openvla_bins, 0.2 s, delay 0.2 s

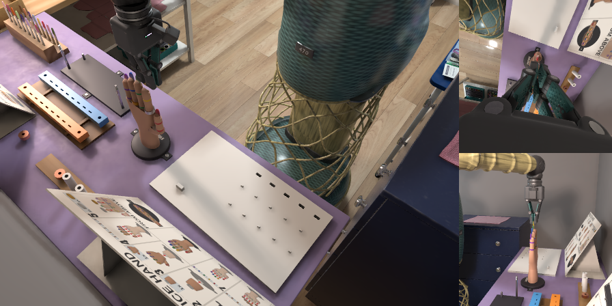R -173 -164 748, -2 57 82, -64 62 -45, 4. Camera 1628, 2 -57 -82

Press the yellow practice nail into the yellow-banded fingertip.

127 132 132 128 128 128 0
